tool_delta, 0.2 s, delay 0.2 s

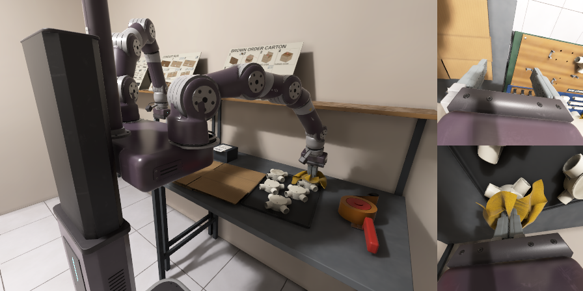R 430 399 840, 17 96 21, -77 0 64, 7. L -296 269 1085, 0 100 0, -77 0 64, 94. Base. Camera 456, 1 30 95, 100 -2 0

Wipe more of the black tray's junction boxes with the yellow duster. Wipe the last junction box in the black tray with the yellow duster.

R510488499500500500499 L500500500500500500500 B500500500
